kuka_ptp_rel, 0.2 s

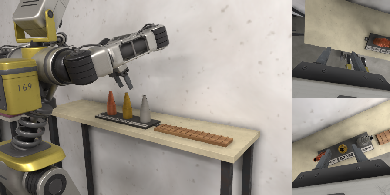R joints 106 20 -98 111 -103 88 -78, 443 -37 168, 45 -9 -89, -19 -98 0, 66. L joints 92 72 -73 120 -88 99 -134, 390 305 192, 17 0 -99, -3 -100 0, 63. Torso joints 414. Base. Camera -481 -879 393, 77 60 -22, 61 -79 -4

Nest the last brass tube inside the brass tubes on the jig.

R: PTP_REL {A1 2.88, A2 2.26, A3 2.85, A4 5.50, A5 3.77, A6 3.01, A7 2.50}
R: GRIP(77.4)
